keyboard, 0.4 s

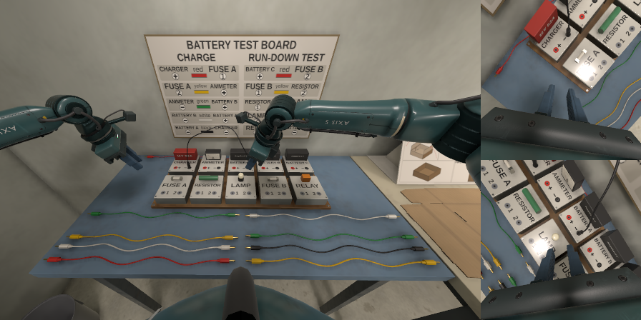R 35 328 406, -26 92 30, 36 -19 91, 24. L -336 329 407, 24 94 25, 43 12 -89, 24. Base. Head 0 38. Camera 469, 0 62 79, 100 0 0

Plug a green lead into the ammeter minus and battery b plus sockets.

R> a23 r1 s36 k3 q7 l14 L> a48 r1 s36 k5 e5 j13
